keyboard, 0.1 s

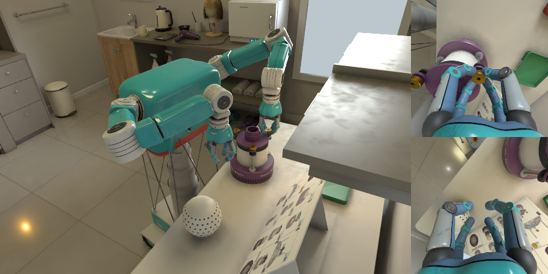R 13 581 763, 0 100 1, 87 0 -50, 32, tips 0 -23 124, 23 0 123, 0 23 123, -22 0 123. L 209 608 955, 0 100 -1, 85 0 52, 19, tips 0 15 123, 17 0 122, 0 -17 123, -15 0 123. Base. Camera 783, -3 55 84, 100 6 0

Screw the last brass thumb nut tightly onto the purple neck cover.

L> a1 e12 x15
